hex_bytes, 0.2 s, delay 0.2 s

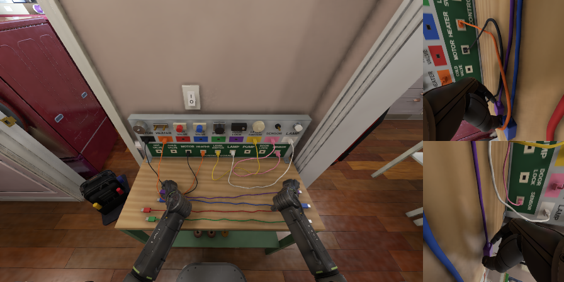R 400 649 307, 76 65 0, 0 0 100, 15, tips 13 20 104, 13 59 105, 5 36 62, -8 34 56, -18 33 50. L -228 649 307, -76 64 11, -14 0 -99, 15, tips 12 -20 104, 13 -59 105, 5 -37 62, -8 -34 55, -18 -33 50. Base. Head 0 45. Camera 1462, 0 71 71, 100 0 0

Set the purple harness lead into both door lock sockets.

800800800800800800E408008008008007F2800800800800800800800800800800800800800800800800EA28017F17FF800815800800800800800800800800800800800800800800800
